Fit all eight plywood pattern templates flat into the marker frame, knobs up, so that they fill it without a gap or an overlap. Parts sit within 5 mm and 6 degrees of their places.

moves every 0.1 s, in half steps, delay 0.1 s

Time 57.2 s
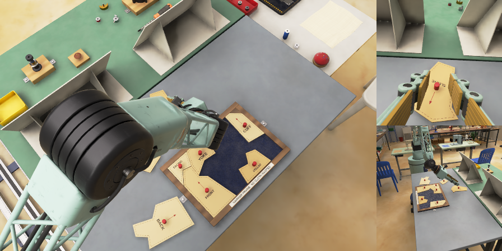C565 R475762392454566560580500561042e469607293

hold
hold
R500500500502502501500
hold
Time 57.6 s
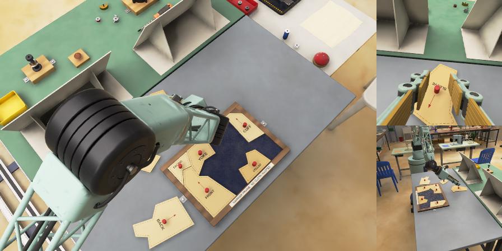C565 R474762393452566559577500563042e470609295

R497508503
R493524508
R492538512
R492544512
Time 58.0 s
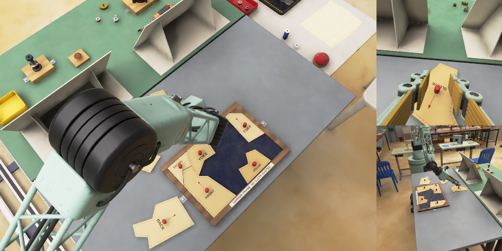C565 R473766395452565559578500563042e470611296

R495538506500500500490
R497528503
R499516502
hold
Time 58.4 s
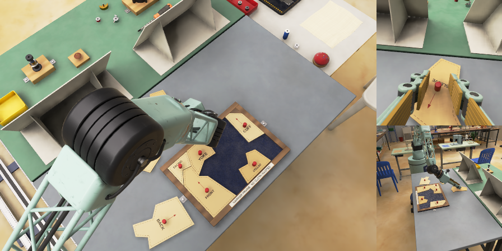C565 R472773396452565559577500563042e472617300

hold
hold
hold
R500500500502500501467
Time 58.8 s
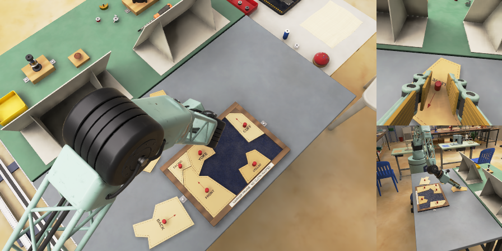C565 R472773396452565559578500563032e472617300

hold
hold
hold
hold
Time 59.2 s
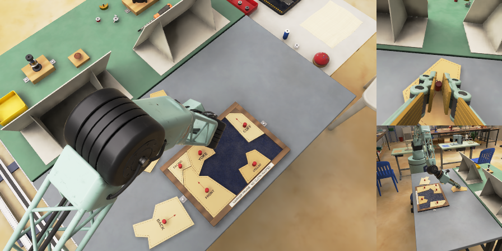C565 R472773396452565559577500563012e472617300

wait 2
R501492498500502500500
R504480495500506500500
R509466489498514499500
R515456483498522499500
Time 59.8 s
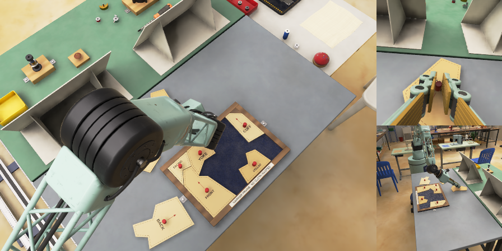C565 R473771395454565561579500561012e472616299

R522452474500532500500
R530456465500542500500
R534468461500548500500
R534480461498548499500
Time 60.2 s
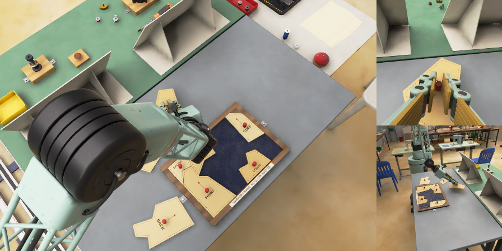C565 R478761390471564571593500538012e467603291

R535492464498548499500
R533498465497548500500
R533500465497548500500
R532500464497548497500
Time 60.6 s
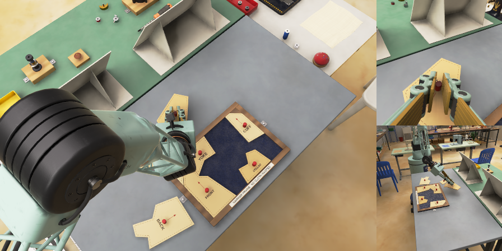C565 R485759382496564577600501505012e462595286

R532500464497548497500
R535500464497550497500
R536502465497552497500
R536500462497552497500
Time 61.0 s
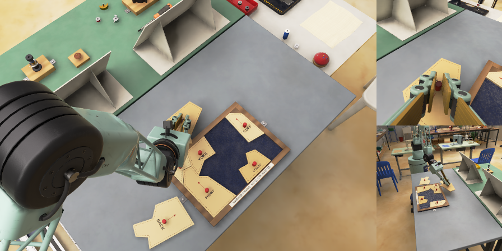C565 R492759374521565573596501471012e456591287

R536500462498554496500
R537500461497556497500
R537500461497558497500
R537500461497556497500
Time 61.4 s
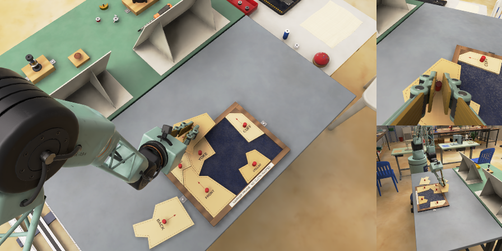C565 R500759365545565561579502439012e448590291

R537500461497556495500
R537500461497558495500
R534500461497558497500
R534500461497558497500
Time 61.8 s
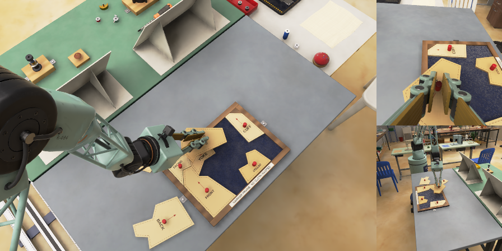C565 R508759356565565539551502414012e440590296

R534500461497556497500
R536500462497556497500
R536500462497556497500
R537504461497556497500
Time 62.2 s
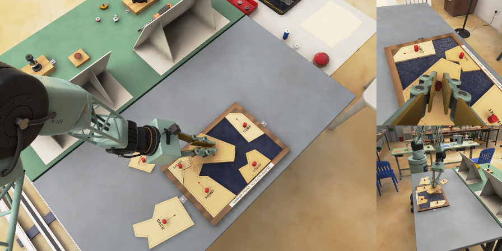C565 R515759347575566511514501401012e435592302

R537508458498556496500
R538514459498556496500
R536522462497554497500
R531528468498546499500
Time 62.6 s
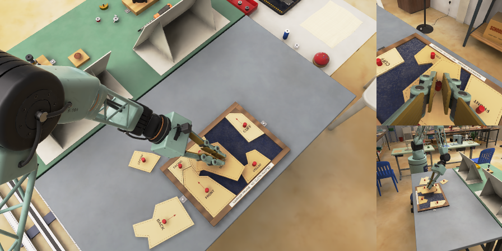C565 R523761338573565481475500403012e437599307

R522532474500536497500
R516528482500522497500
R509520492500510497500
R505512497500504500500
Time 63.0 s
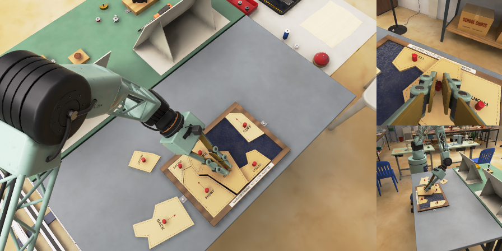C565 R527767333567565464453500412012e443608313

hold
R500500500
hold
hold
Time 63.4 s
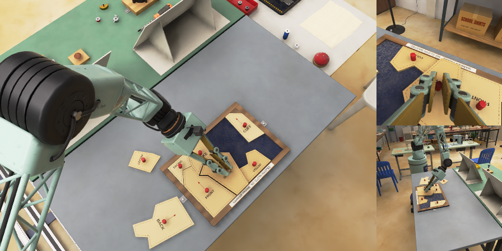C565 R527768333567565464452500412012e444610314

R499502502
R496504502
R496508502
R500508500
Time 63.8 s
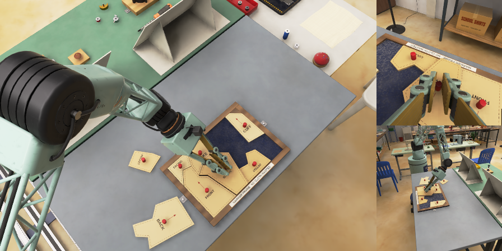C565 R527769333567565464452500412012e444610314

R500510500
R500510500
hold
hold
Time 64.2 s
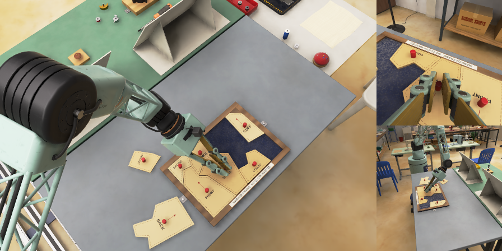C565 R527771333567565464452500412012e444612315

hold
R500500500500500500517
hold
hold
hold
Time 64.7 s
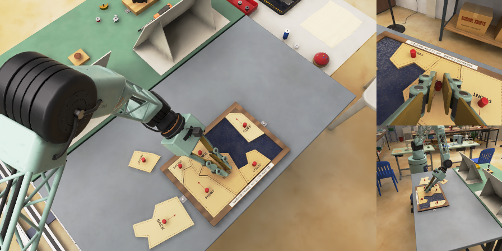C565 R527771333567565464452500412020e444612315

hold
hold
R500492500
R498482499500500500503
R492466493
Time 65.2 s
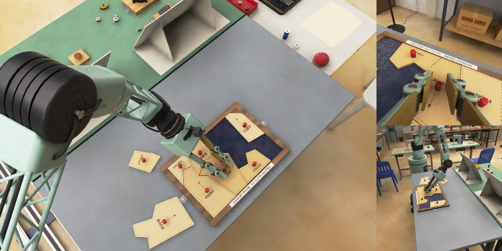C565 R527771333567565464452500412029e444612315

R482456487500498500509
R461452471
R440456453502496501504
R416466435500496503500
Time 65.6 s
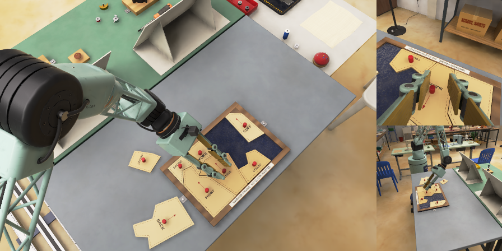C565 R523762330567565465454500411038e440604310

R400476420500496503500
R393492416497494503500
R391500412497496503500
R390508414499498504500
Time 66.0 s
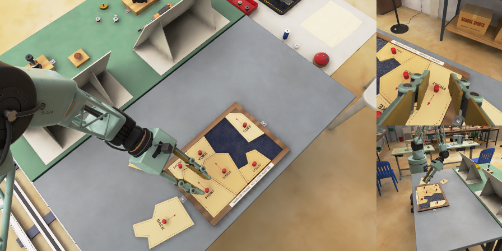C565 R503757315569566470459502409042e429591303

R394514415498498506500
R404518421498498506500
R418520433496500505500
R439518452496502505500
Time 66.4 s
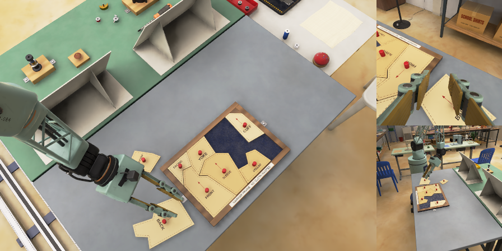C565 R481759298570567475464502407042e417586303

R463516470496502505500
R485508484
hold
hold
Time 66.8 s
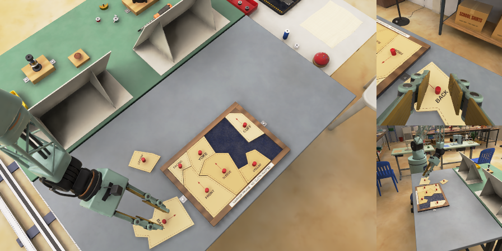C565 R472762290570567475466501406042e411587306

hold
R506520500
R511538496
R514548496
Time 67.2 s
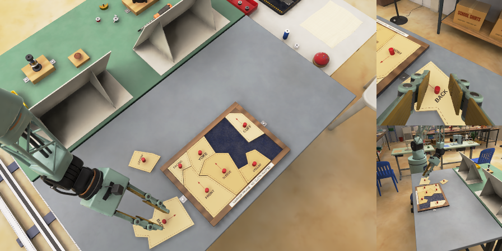C565 R472763290569568474464500407042e413588306

R510542495500500500490
R504532498
R502522501
hold
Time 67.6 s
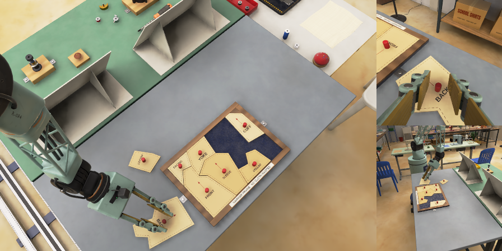C565 R475772290569567473464500407034e417597314

R500502500
hold
R500500500502500501468
hold
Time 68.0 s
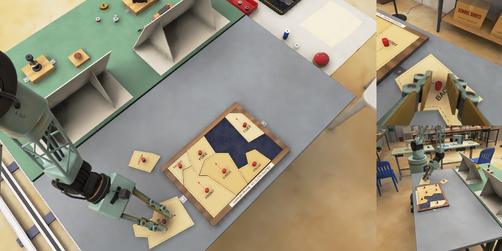C565 R475773289569567474464500407032e417598315

hold
hold
hold
hold
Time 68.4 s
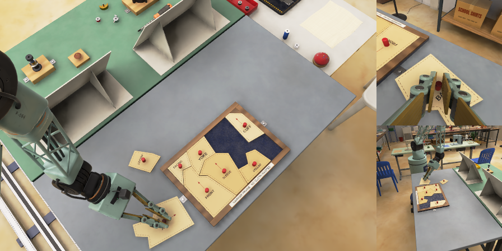C565 R475773290569568474464500407012e417598314

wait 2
R502490501500498500500
R505480507500496500500
R515466519500486500500
R529458534500476500500
R544452550500464500500
